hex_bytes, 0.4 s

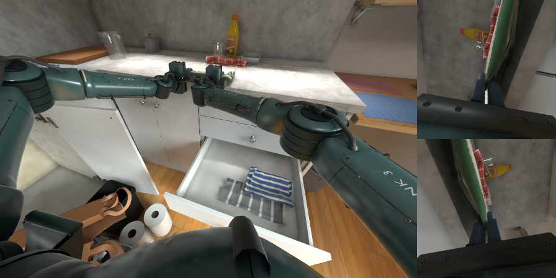R 53 192 610, 35 3 94, 2 -100 3, 6. L -85 192 659, 35 3 94, -3 100 -3, 7. Base. Head 12 42. Camera 1142, 0 67 74, 100 0 0

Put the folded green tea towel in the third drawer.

800800800800800800F79804802800800800800F7C800800800800800
